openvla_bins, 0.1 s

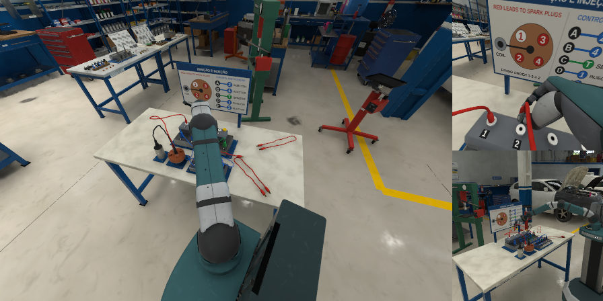R -205 -240 1095, -49 41 77, 42 -67 61, 3, tips 14 33 124, 17 58 125, 7 45 63. Base. Head -61 46. Camera 1626, 0 -69 -72

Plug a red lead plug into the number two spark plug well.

128 128 128 128 128 128 0 128 128 128 128 128 128 128 128 128 128 128 128 128 128
